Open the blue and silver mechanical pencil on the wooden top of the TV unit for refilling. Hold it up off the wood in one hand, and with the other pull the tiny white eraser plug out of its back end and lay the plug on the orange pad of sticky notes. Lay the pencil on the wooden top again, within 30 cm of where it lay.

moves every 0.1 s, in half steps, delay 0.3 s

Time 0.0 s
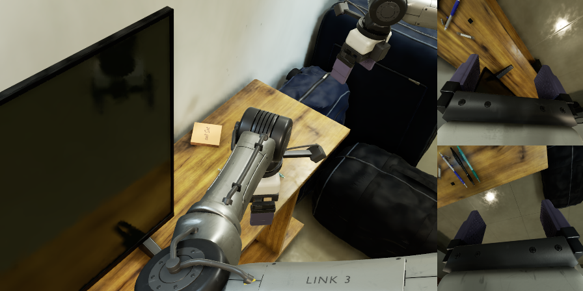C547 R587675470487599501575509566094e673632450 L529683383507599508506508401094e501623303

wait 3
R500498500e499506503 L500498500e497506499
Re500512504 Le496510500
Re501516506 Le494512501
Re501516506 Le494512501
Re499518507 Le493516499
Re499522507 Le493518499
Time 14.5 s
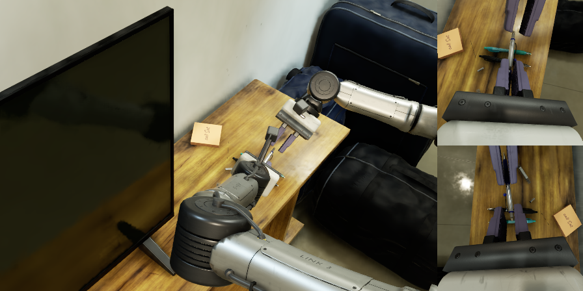C547 R547717447443562446418466546017e649690441 L540720435529557577583524450009e506645336

R500500500500500500483
hold
hold
R500500500 L500500500
hold
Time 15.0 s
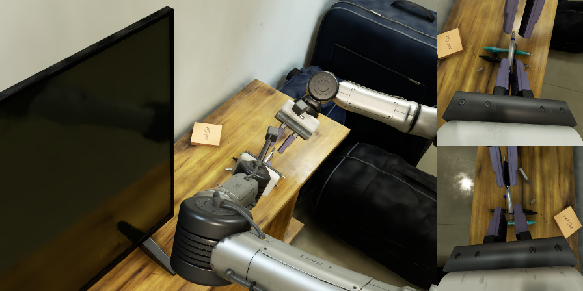C547 R547717446443562445418466546017e649689441 L540720435529557577583524450009e506645336

hold
hold
hold
R501500502
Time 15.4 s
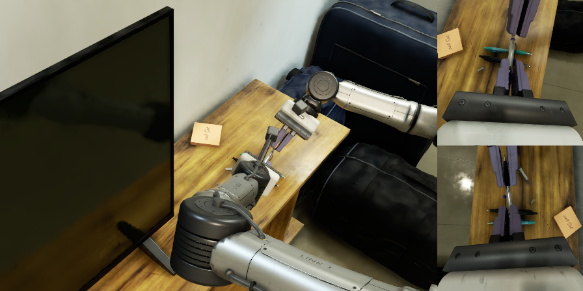C547 R547717446443562445418466546004e649690441 L540720435529557577583524450009e506645336

R502500504
R506500511
R511498517
R512496519
R509498513
R504500507
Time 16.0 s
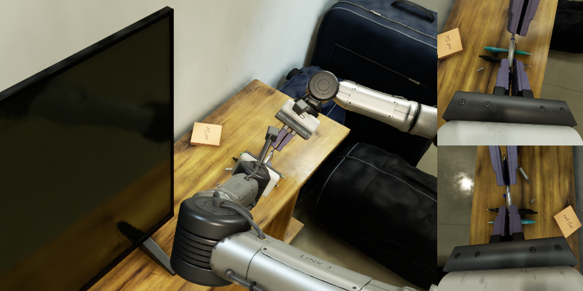C547 R548717448443562445418466546004e650689441 L540720435529557577583524450009e506645336

R501500502
hold
hold
hold
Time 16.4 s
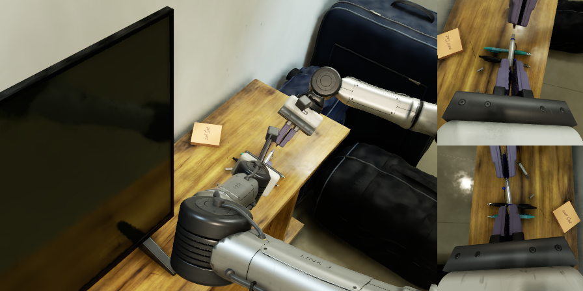C547 R550717450443562445418466546004e650689442 L540720435529557577583524450009e506645336

R497500504499504498500
R492502506499508498500
R479506511496516497500 L500500500500498500500
R466508518494526497500 L498502501499494498500
R457510525490532494500 L495504503498484496500
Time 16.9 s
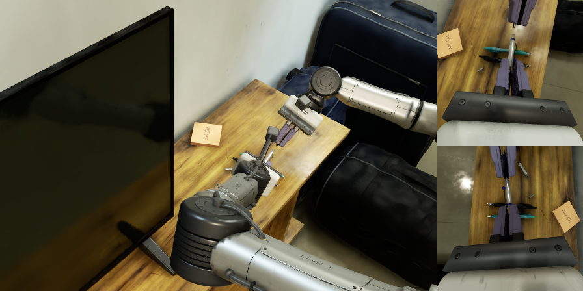C547 R549717451443562446419466548004e650689442 L540720435529557577583524450009e506645336

R453512527490536494500 L493506504498474496500
R452514530492538493500 L492506506499466494500
R454512529492540493500 L492508506499462494500
R454512529490540494500 L491510505498460492500
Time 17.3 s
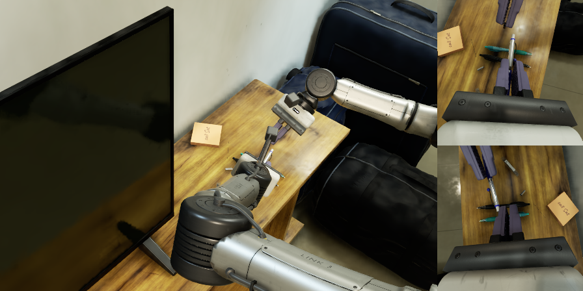C547 R542719455436561454428472563004e645690440 L539720435524557578587522457009e507645338

R454514529490540494500e468498494 L489508506498460492500
R454514529492538493500 L488508504498460492500
R455512531492538493500 L488508504499462494500
R454512529490538494500 L489508506499462494500
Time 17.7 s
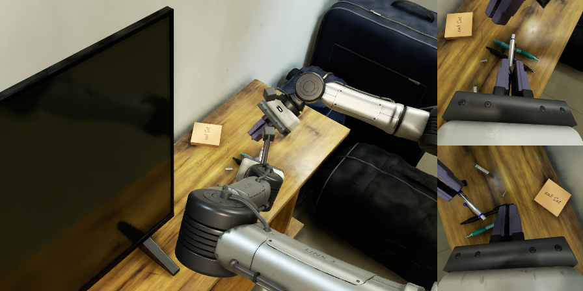C547 R534721460429562467444479581004e640690439 L538722437508557582596518478009e508645340

R456512528490538494500 L491508505496462493500
R456514528492538493500 L490508503496460493500
R455514531492540493500 L490508503499460494500
R456514528492540493500 L490510503499460494500
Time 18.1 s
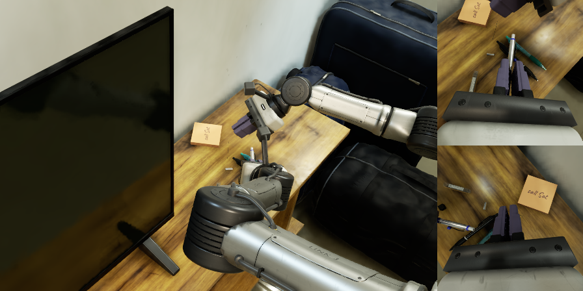C547 R524724466425564482468488594004e632689437 L535723437488558581599513505009e511647342

R458514527492538493500 L490510503498462492500
R461518525493534495500 L492508502498462492500
R468522521493528495500 L492508502498460492500
R481524515495518496500 L491508500497460495500
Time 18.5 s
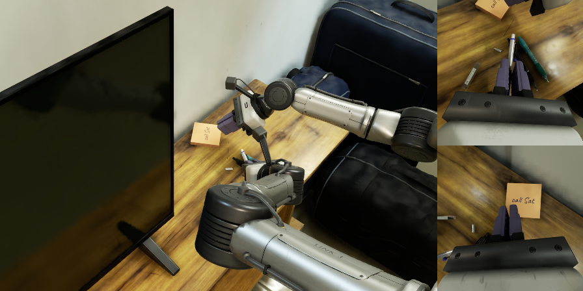C547 R515726472426567499494495600004e621687434 L533725438469561573594508533009e515650346

R492526506499510498500 L494510501497462495500e532516522
R501524502 L494510501499462494500e532514522
R502520499 L494508501498460492500
R500512500 L493508499498464492500
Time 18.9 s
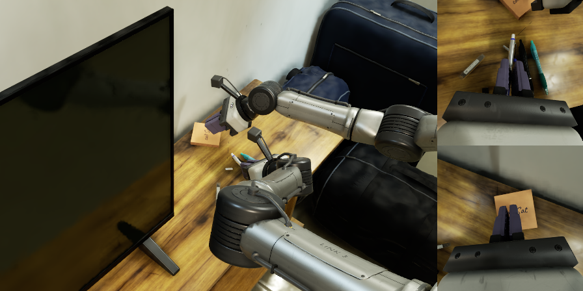C547 R508731476429570510515500599004e610683431 L531727438452564559579504561009e522655350

L494506501499468494500
L496504500498478496500
R500504500 L497502499499488498500
hold
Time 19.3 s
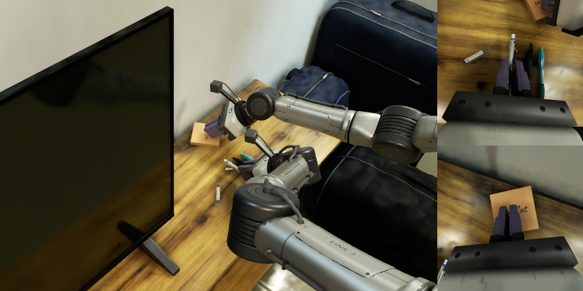C547 R508734476429569511516500599004e609683430 L530729439442568546563501578009e527657353

L500500500
hold
hold
R500500500
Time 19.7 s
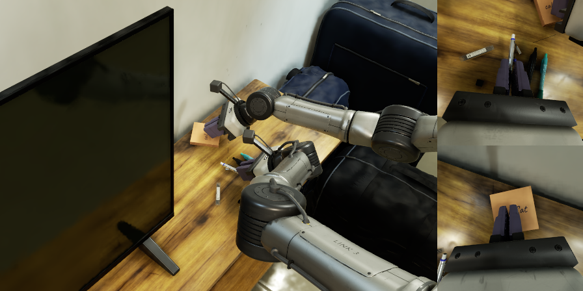C547 R508734476429569511516500599004e609683430 L529730439439569539554500584009e530659354

hold
hold
hold
R500500500500500500521
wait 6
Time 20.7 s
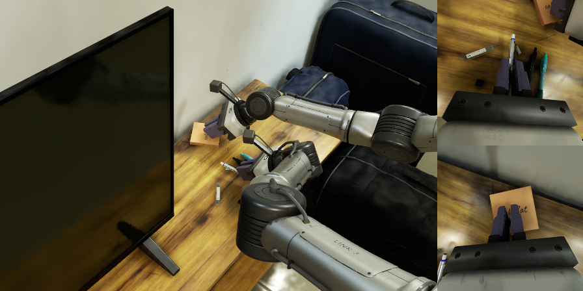C547 R508735476429570511516500599016e609683430 L529730439439569539554500584009e530659354

R500496500 L500502500
R502492499 L500504500
R504474500 L500510500
R508454498 L500518500500498500500
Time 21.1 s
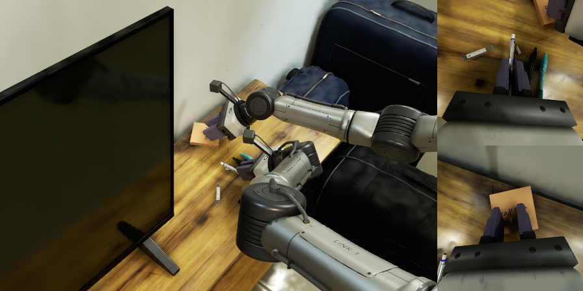C547 R508734476429570511515500599025e609683430 L529730439439569539554500584009e530659354

R521440498 L500524500
R536436495499500498540 L500526500
R545440492499500498540e555522509 L500524500
R547448491500500500540e545528492 L500520500
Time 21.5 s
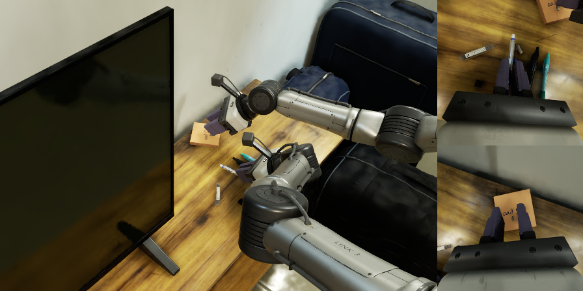C547 R509728476429570511516500599025e612684431 L529732439439569539554500584009e531660354

R537468494500500500540e529528482 L500512500
R523486497498500501540e512520485 L499504498500500500515
R508496498498498501540e504510491
R500498500500498500540 L498500501
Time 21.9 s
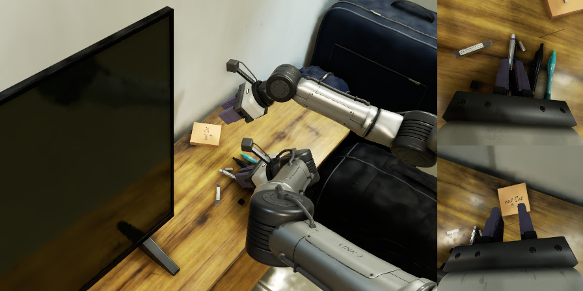C547 R518716475429570512516499599032e622689433 L529737439439569539554500584009e534663354

R500500500500500500540
hold
hold
hold
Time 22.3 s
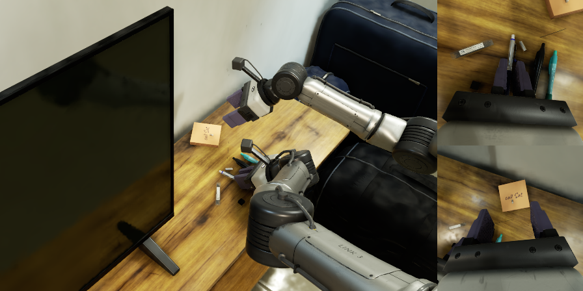C547 R520715474429570511515500599072e624692431 L529737439439569539554500584022e534664354

hold
hold
L500494500
L500486500
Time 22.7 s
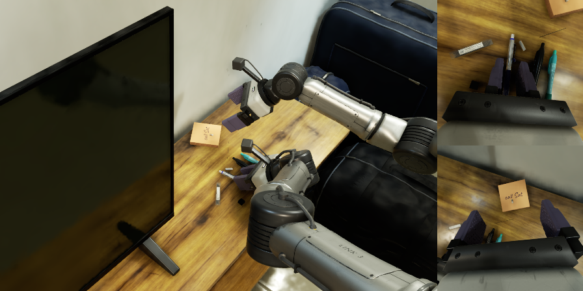C547 R520715474429570511516500599094e624692430 L529737439439569539554500584024e534664355

L503468496
L508450494
L520438487
L530434480500500500540
R500500500 L539442475500500500540
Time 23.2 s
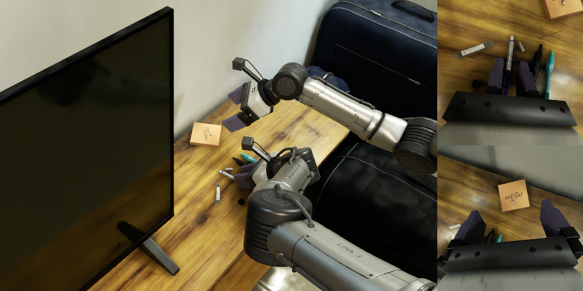C547 R520715474429570511515500599094e624692430 L530733438439569539554500584024e530660354

L539454475500500500540
L531472481498500501540
L519486490498498501540e500488504
L509496495500498500540
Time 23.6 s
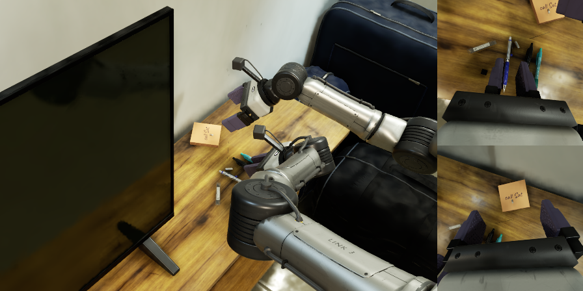C547 R520715474429570511515500599094e624692430 L535721435439569539554500584024e525655353

L502500499500500500540
L500502500500500500534
hold
hold
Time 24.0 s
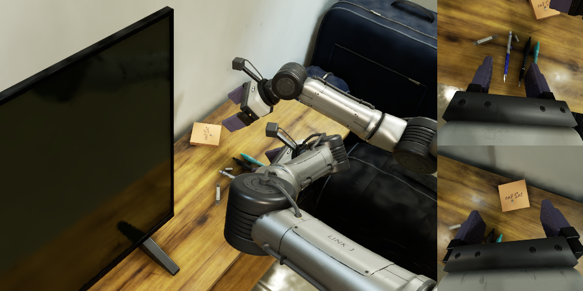C547 R520715474429570511516500599094e624692430 L540717432438569539553500585060e525652353

L500500500
hold
hold
hold
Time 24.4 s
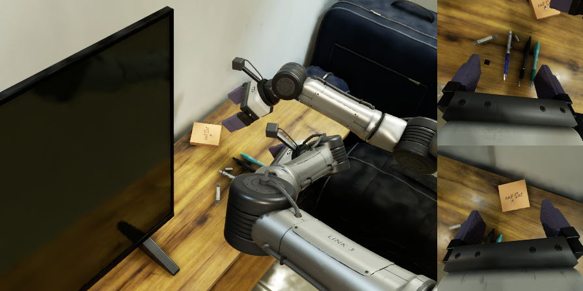C547 R520715474429570511516500599094e624692430 L540717432438569539553500585094e525653353

hold
hold
hold
hold
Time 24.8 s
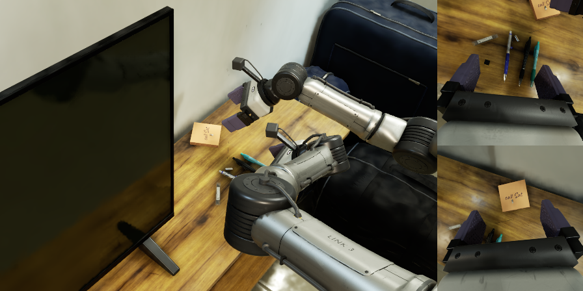C547 R520715474429570511515500599094e624692430 L540717432438569539553500585094e525653353

hold
hold
hold
hold
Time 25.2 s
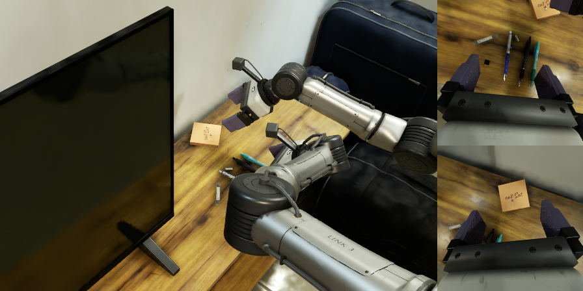C547 R520715474429570511515500599094e624692430 L540717432438569539553500585094e525653353

done
